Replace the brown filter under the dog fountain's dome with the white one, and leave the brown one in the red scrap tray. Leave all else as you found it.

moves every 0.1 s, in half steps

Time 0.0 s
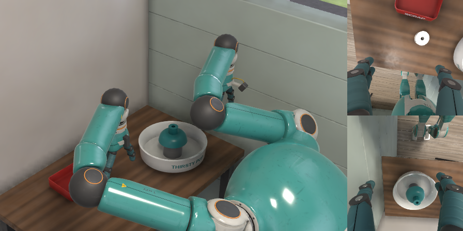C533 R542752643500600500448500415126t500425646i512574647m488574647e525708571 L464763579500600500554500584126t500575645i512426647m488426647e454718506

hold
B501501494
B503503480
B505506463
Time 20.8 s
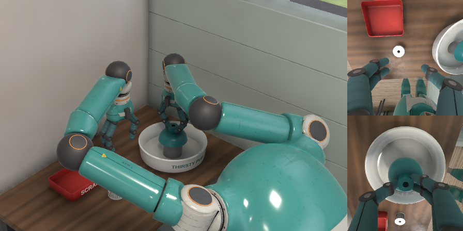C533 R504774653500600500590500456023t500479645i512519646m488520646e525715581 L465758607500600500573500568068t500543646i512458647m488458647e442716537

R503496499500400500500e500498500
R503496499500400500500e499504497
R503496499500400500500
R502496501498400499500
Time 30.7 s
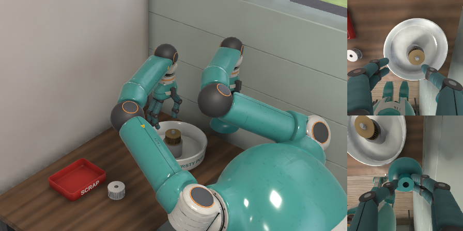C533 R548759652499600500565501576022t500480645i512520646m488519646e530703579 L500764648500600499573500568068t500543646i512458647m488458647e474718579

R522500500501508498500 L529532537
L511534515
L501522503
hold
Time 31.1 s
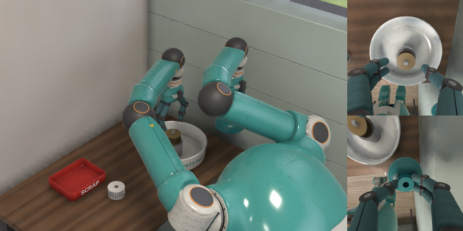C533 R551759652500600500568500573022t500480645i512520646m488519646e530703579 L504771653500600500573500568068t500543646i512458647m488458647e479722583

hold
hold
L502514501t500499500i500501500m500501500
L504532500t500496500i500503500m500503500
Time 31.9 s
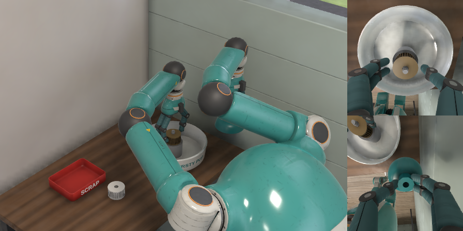C533 R551759652500600500568500574022t500480645i512520646m488519646e530703579 L505783653500600500573500568066t500542645i512459647m488459647e476727583

L503518499
hold
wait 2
Lt500492500i500508500m500508500
L500498500t500488500i500512500m500512500
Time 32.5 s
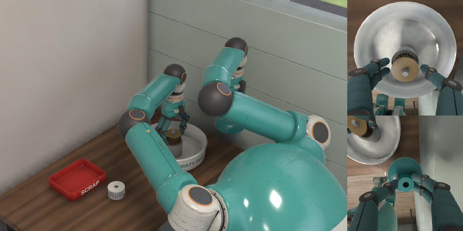C533 R551759652500600500568500574022t500480645i512520646m488519646e530703579 L505784653500600500573500568063t500541646i512461647m488461647e476728583

Lt500488500i500512500m500512500
Lt500499500i500501500m500501500
Lt500496499i500503499m500503499
Lt500490497i500506498m500507498
Lt500486497i500510498m500510498
Lt500487497
Lt500487497i500510498m500511498
Lt500487497
hold
Li500510498
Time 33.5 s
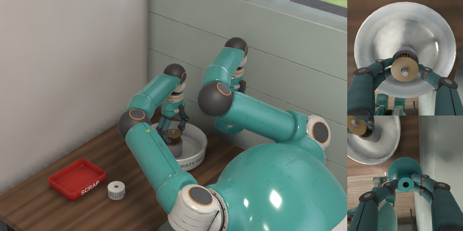C533 R551759652500600500568500574022t500480645i512520646m488519646e530703579 L505784653500600500573500568045t500532645i512469646m488469646e476728583

L500488500
L500468500
L500446500
L498426499
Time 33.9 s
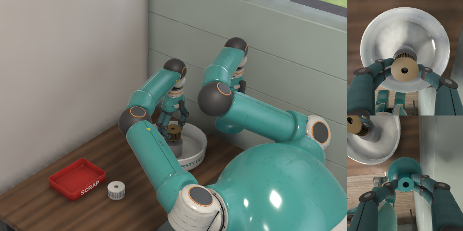C533 R551759652500600500568500574022t500480645i512520646m488519646e530703579 L505777653500600500573500568045t500532645i512469646m488469646e477725583

L482432491
L454460476
L426488463
Rt500522491i500481493 L412504456
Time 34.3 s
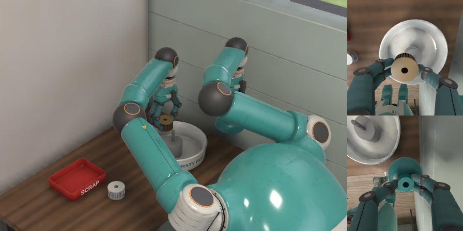C533 R551759652500600500568500574022t500480645i512520646m488519646e530703579 L496768648500600500573500568045t500532645i512469646m488469646e471720578

L406512454
L405514453
L405514451
L405512451
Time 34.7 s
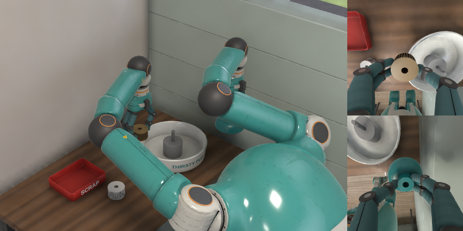C533 R551759652500600500568500574023t500480645i512520646m488519646e530703579 L475771638500600501573499568045t500532645i512469646m488469646e456722565

L405512451
L405512453
L405512453
L405514451
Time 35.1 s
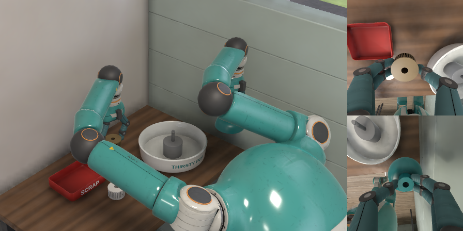C533 R551759652500600500568500574023t500480645i512520646m488519646e530703579 L454773627500600500573499568045t500532645i512469646m488469646e446725553

L405514451e474502451
L406514454
L419522460
L439540468
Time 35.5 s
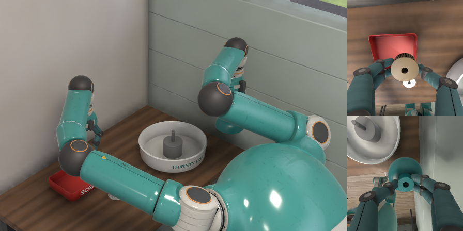C533 R551759652500600500568500574023t500480645i512520646m488519646e530703579 L434777617500600500573499568045t500532645i512469646m488469646e441727543

L460550481
L482546491
L494532498
L500514500
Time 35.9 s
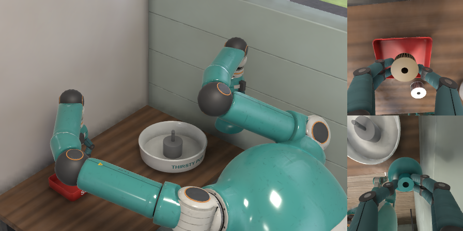C533 R551759652500600500568500573023t500480645i512520646m488519646e530703579 L429787615500600500573500568045t500532645i512469646m488469646e439731540

hold
hold
hold
L500514500
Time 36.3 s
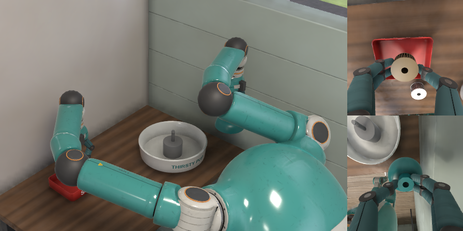C533 R551759652500600500568500574023t500480645i512520646m488519646e530703579 L429787615500600500573500568045t500532645i512469646m488469646e439731540

L501530498
L499544497
L497548497
L499540497
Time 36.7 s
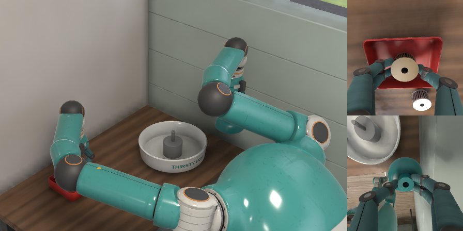C533 R551759652500600500568500574023t500480645i512520646m488519646e530703579 L428797614500600500573500568045t500532645i512469646m488469646e438735540

L501526498
L500512500
L500504500
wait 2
Lt500493499i500505499m500505499
Lt500500501i500500501m500501500
Lt500502500i500498500m500498500
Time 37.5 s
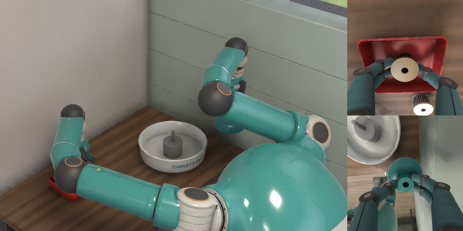C533 R551759652500600500568500574023t500480645i512520646m488519646e530703579 L428799614500600500573500568048t500533646i512468647m488468646e438737539

Lt500503500i500497500m500497500
Lt500503499i500496499m500496500
Lt500507500i500493500m500492500
Lt500507500i500493500
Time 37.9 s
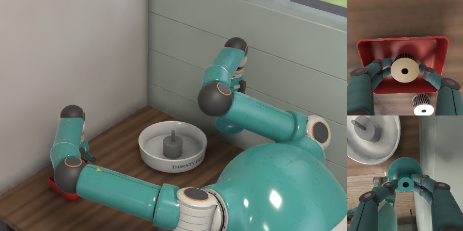C533 R551759652500600500568500574023t500480645i512520646m488519646e530703579 L428799614500600500573500568058t500538645i512463646m488463646e438737539

hold
hold
hold
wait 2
L500490500t500501500i500498500m500498500
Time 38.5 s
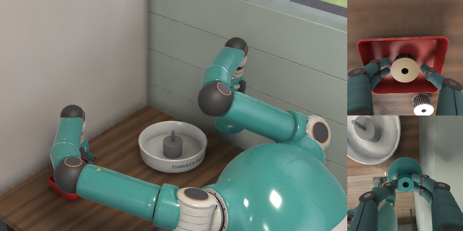C533 R551759652500600500568500574023t500480645i512520646m488519646e530703579 L428799614500600500573500568065t500542645i512459646m488460646e438737539

L500472500
L504454500i500499500
L512440496
L533448487
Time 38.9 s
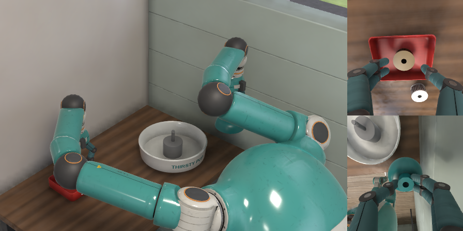C533 R551759652500600500568500574023t500480645i512520646m488519646e530703579 L430788613500600501573500568067t500543645i512458646m488458646e438733539

L561472474
L581492467e493482467
L588500465
L588502465
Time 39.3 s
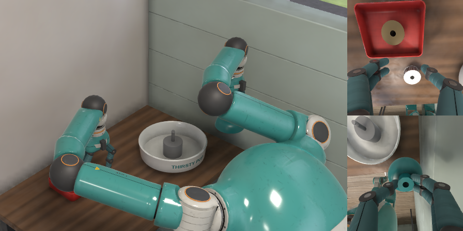C533 R551759652500600500568500574023t500480645i512520646m488519646e530702579 L448786606499600501573500568067t500543645i512458646m488458646e437729532

L584504466
L564508473
L537518486
L515518495
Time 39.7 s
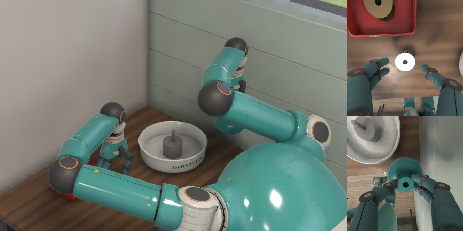C533 R551759652500600500568500574023t500480645i512520646m488519646e530702579 L460789601500600501573500568067t500543645i512458646m488458646e437729529

hold
L500502500
L500500500
hold
L500510500t500499500i500501500m500501500
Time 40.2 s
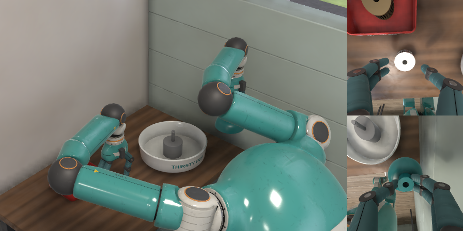C533 R551759652500600500568500574023t500480645i512520646m488519646e530702579 L460789601500600500573500568067t500543645i512458646m488458646e437730530

L500530500
L501544498
Rt500522492i500481492m500483493 L501544498
L500532500e498508499
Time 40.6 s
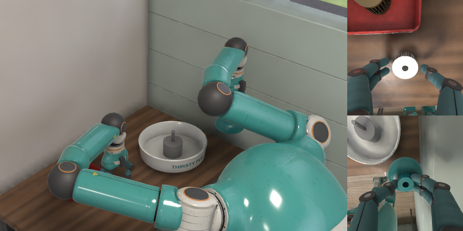C533 R551759652500600500568500574023t500479645i512519646m488519646e530702579 L460798601500600500573500568066t500542645i512459646m488459646e436733530

L500516500
hold
L500498500500500500500
hold
Lt500492500i500508500m500508500
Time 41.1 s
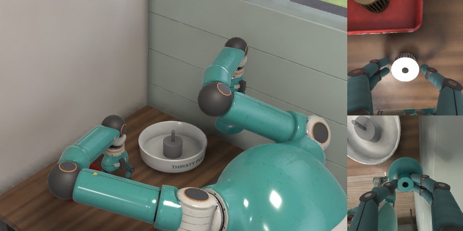C533 R551759652500600500568500574023t500479646i512519646m488519646e530703579 L460799601500600500573500568066t500542645i512459646m488459646e436733530

Lt500488500i500512500m500512500
Lt500488500i500512500m500512500
Lt500496500i500503500m500503500
Lt500497499i500502500m500502500
Lt500491498i500505499m500505499
